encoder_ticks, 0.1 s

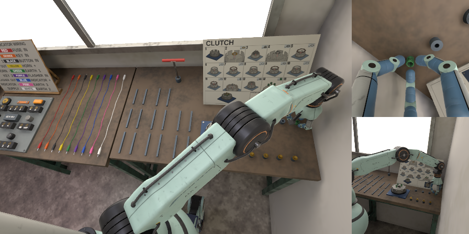R joints 48 62 45 5 64 -67, 435 -529 27, 0 -7 -100, 95 30 -2, 23, tips 0 -19 147, 16 10 147, -17 10 147. Torso joints 236. Base. Camera 21 -212 810, 45 23 -87, 15 -97 -18
2593,2754,2561,2102,2773,1286,23,0,-19,147,16,10,147,-17,10,147,236,0,0,2048

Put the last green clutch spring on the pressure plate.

2592,2760,2561,2102,2766,1287,23,0,-19,147,16,9,147,-16,10,147,236,0,0,2048
